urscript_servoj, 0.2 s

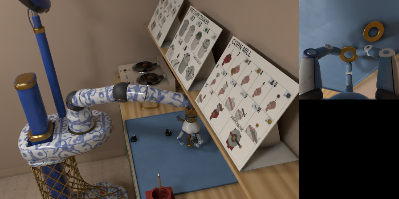R joints 44 65 42 54 -39 74 -10, 613 -276 34, 0 1 -100, 100 0 0, 40, tips 0 -30 133, 24 13 132, -24 13 132. Torso joints 551. Base. Camera 260 -1431 1034, 12 85 -52, 98 -18 -8
servoj([0.7644, 1.1268, 0.7279, 0.9349, -0.6726, 1.2835, -0.1761])
rq_move(183)
set_thumb([0.000, -0.030, 0.133])
set_index([0.024, 0.013, 0.132])
set_middle([-0.024, 0.013, 0.132])
set_torso([0.551])
set_base([0.000, 0.000, 0.0000])

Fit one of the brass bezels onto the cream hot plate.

servoj([0.7636, 1.1260, 0.7278, 0.9357, -0.6728, 1.2836, -0.1751])
rq_move(209)
set_thumb([0.000, -0.027, 0.132])
set_index([0.019, 0.010, 0.130])
set_middle([-0.020, 0.012, 0.131])
set_base([0.000, 0.001, 0.0000])
